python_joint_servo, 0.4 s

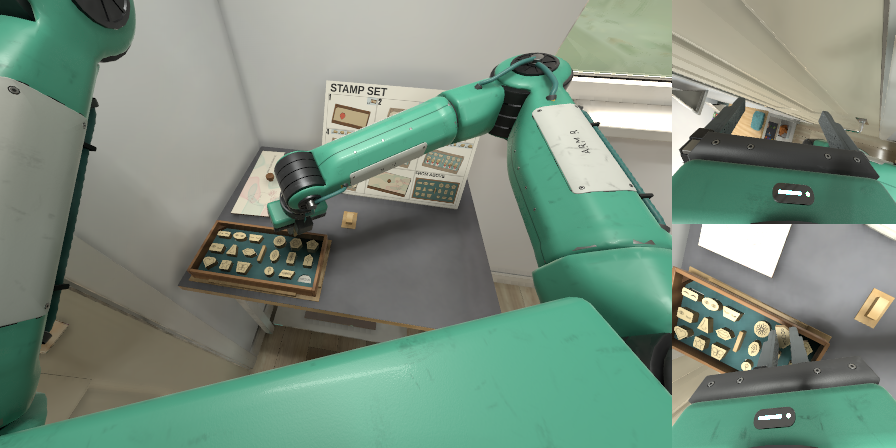R joints 98 22 -104 120 -109 72 -91, 486 4 78, 30 14 -94, 24 -97 -6, 17. L joints 119 -16 4 78 -140 -113 -73, 237 296 767, -39 76 -52, 68 -15 -72, 110. Torso joints 532. Base. Head -12 52. Camera 128 -16 536, 60 -13 -79, -21 -98 0
right.servo_j([1.710, 0.389, -1.814, 2.102, -1.898, 1.257, -1.589])
right.gripper.move(0.017)
left.servo_j([2.078, -0.276, 0.066, 1.357, -2.450, -1.976, -1.276])
left.gripper.move(0.110)
torso.move(0.532)
base.move(0.000, 0.000, 0.000)
head.move(-0.215, 0.908)

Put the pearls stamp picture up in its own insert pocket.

right.servo_j([1.723, 0.450, -1.827, 2.263, -1.858, 1.128, -2.112])
right.gripper.move(0.011)
